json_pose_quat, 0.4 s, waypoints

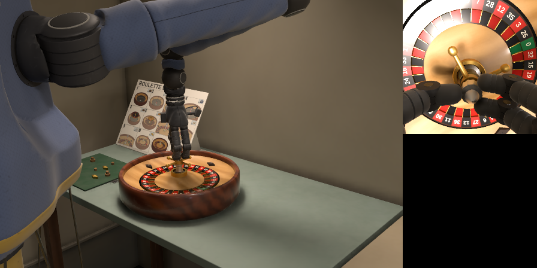R 595 -302 131, -4 -2 -100, -88 -48 4, 14, tips 0 -20 158, 15 17 160, -15 16 160. Base. Camera -903 -731 716, 93 22 -31, 22 -98 -3
{"arm": {"position": [0.595, -0.302, 0.131], "rotation": [0.019, 0.859, -0.511, -0.010], "gripper": 0.014, "thumb": [0.000, -0.020, 0.158], "index": [0.015, 0.017, 0.160], "middle": [-0.015, 0.016, 0.160]}, "base": [0.000, 0.000, 0.000]}

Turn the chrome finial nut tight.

{"arm": {"position": [0.596, -0.304, 0.131], "rotation": [0.013, 0.591, -0.806, -0.016], "gripper": 0.000, "thumb": [0.000, -0.008, 0.152], "index": [0.015, 0.008, 0.156], "middle": [-0.015, 0.007, 0.155]}}
